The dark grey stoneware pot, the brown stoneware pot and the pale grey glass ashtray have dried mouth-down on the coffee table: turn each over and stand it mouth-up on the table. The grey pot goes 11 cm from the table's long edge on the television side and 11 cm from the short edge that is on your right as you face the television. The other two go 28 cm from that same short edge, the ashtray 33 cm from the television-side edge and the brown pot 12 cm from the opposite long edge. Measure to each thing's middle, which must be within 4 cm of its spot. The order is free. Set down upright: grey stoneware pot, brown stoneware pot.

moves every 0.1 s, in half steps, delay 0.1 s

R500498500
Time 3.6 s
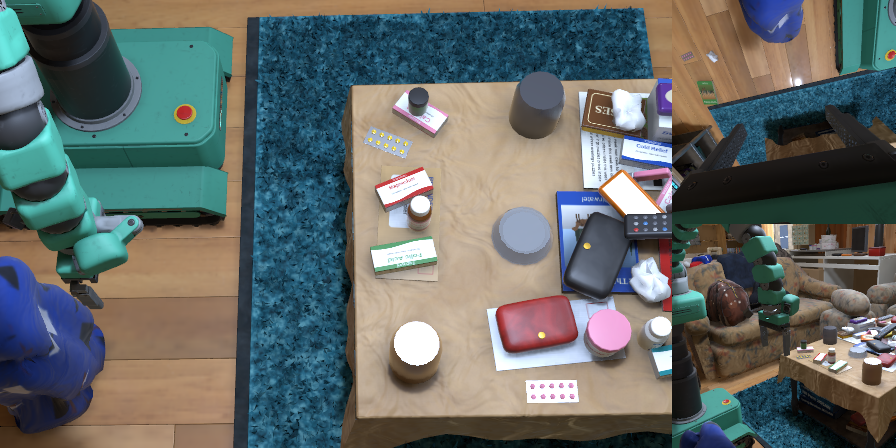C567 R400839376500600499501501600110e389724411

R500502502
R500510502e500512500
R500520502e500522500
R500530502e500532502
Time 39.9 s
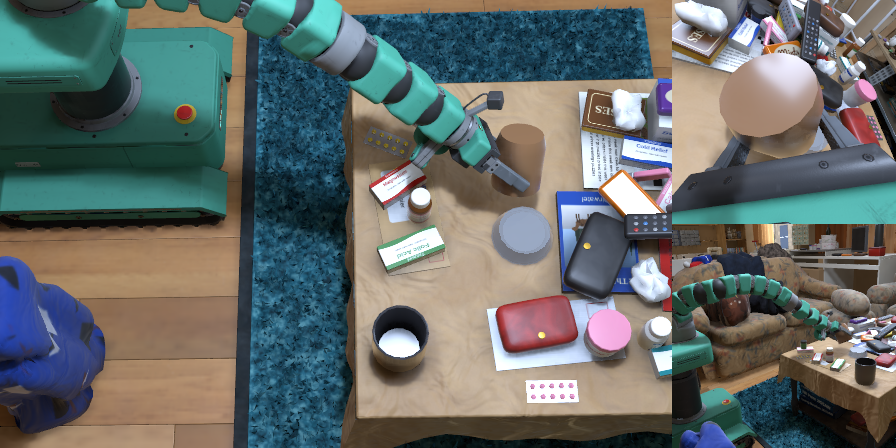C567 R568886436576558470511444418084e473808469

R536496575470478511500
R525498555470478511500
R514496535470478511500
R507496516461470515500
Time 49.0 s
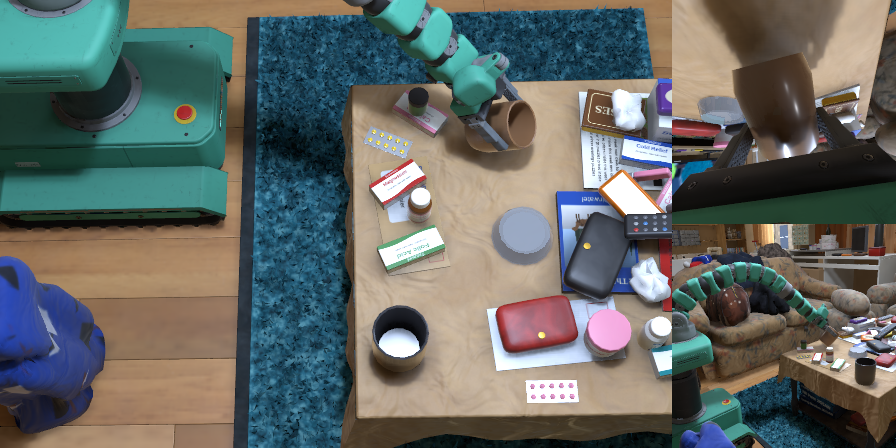C567 R565884452561571466542508591084e483796488

R511532626546486538500
R510528654558482543500e483636458
R513514657560478539500e503622482
R513500634557476532500e520618499
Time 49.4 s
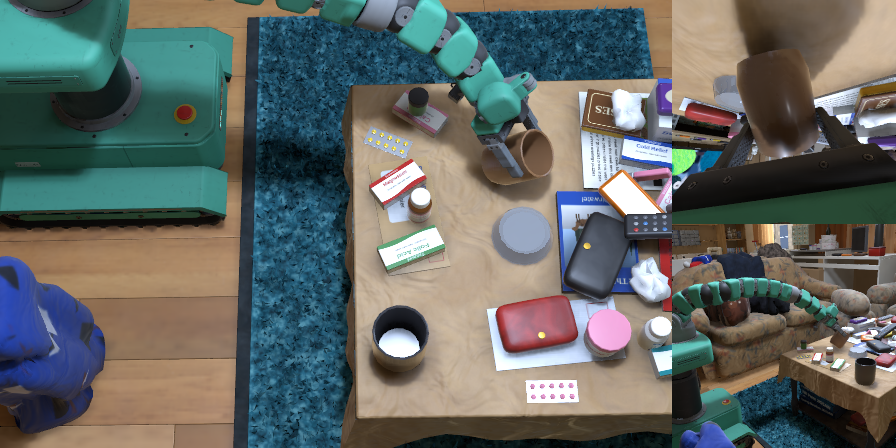C567 R570886443550576458548516586084e483810480

R504496604544478526500e522606512
R496498570531482518500
hold
hold
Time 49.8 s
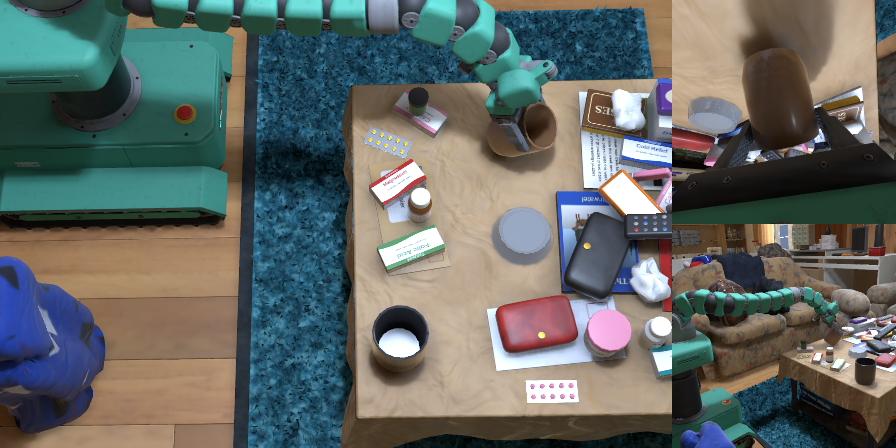C567 R573886457542589479540502592084e486824480

hold
hold
R496500497e500494498
R494500501498500500500e491482492
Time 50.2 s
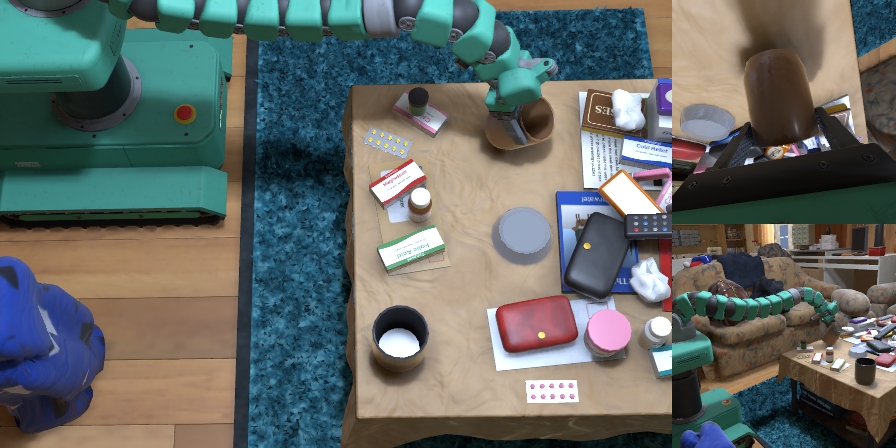C567 R572886460541590484538499593084e486827481

R487500504498500498500e482474487
R481502505499500496500e473472483
R474502508497500493500e466474486
R470504507497500493500e464478488
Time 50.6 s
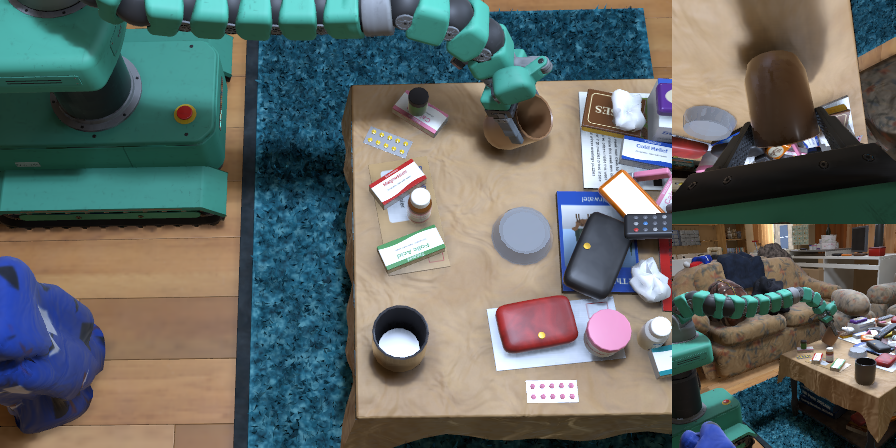C567 R570886461543589483538500593084e482822479

R470504509497500493500
R472508507499500496500
R474508508499500496500
R477510506499500496500
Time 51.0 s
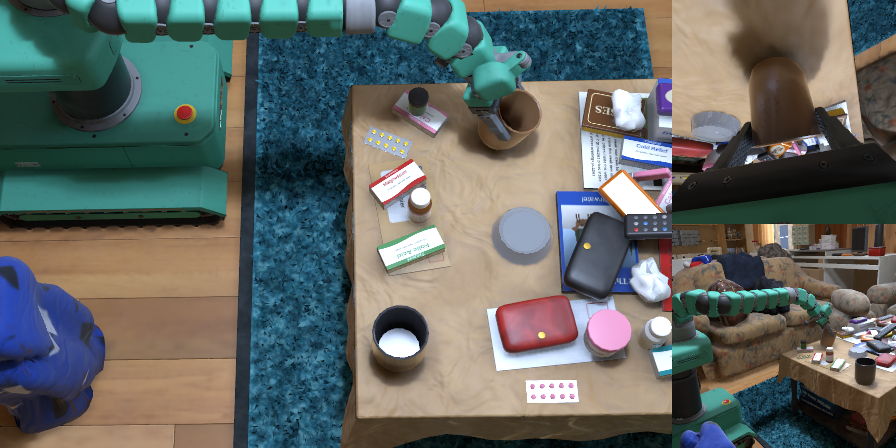C567 R565887462547586481538500593084e474817477

R479508506497500495500
R483510503497500495500
R487504504
R491502503
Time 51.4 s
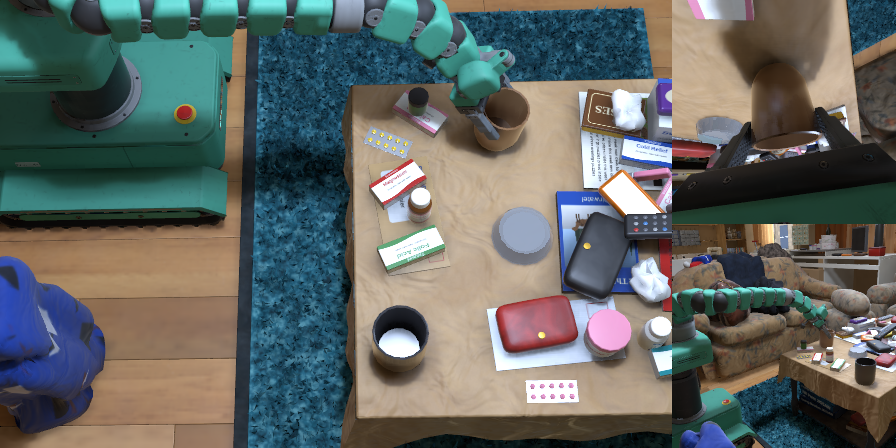C567 R561889464551583479538500593084e470815477

R496498499500500500500
hold
hold
hold
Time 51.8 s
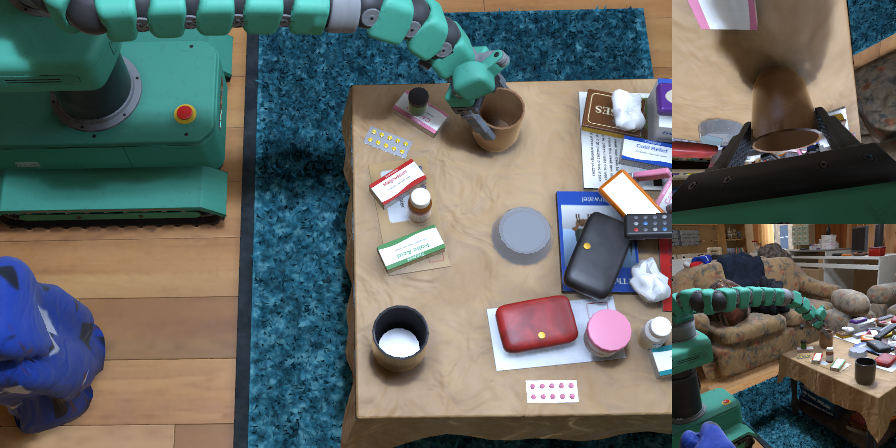C567 R560889464552583479538500593084e468814477

R498494500500500500500
hold
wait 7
R498498500500500500526
hold
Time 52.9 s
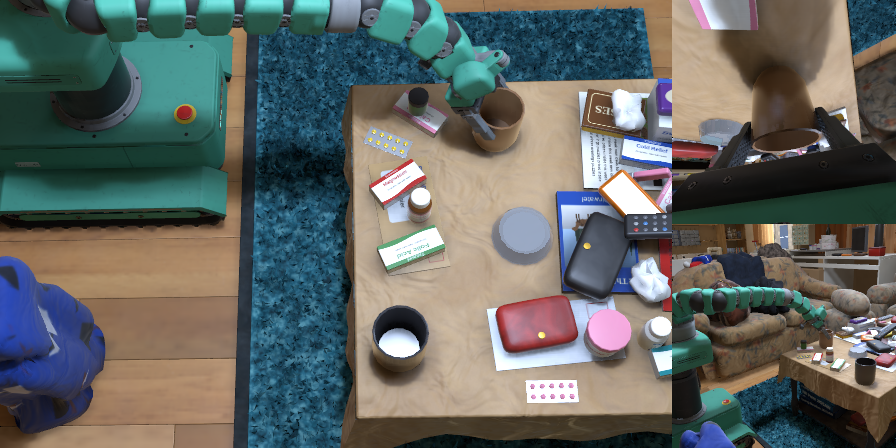C567 R559889464551583479538500593084e468814477

hold
R500496500
R500494502498500498500
R500490502497500495500
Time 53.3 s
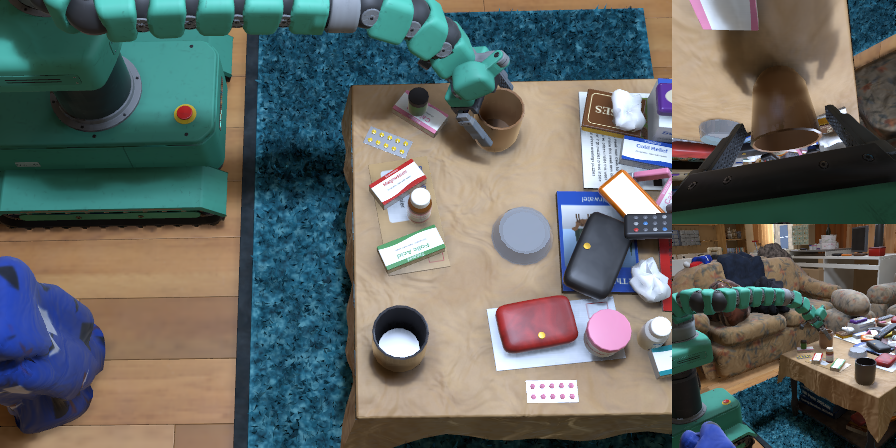C567 R559889464551583479538500593110e468814477

R497484504497498491500e490478508
R493478503496498489500e489460516
R491476503494500487500e495448532
R492470499495502485500e495444542
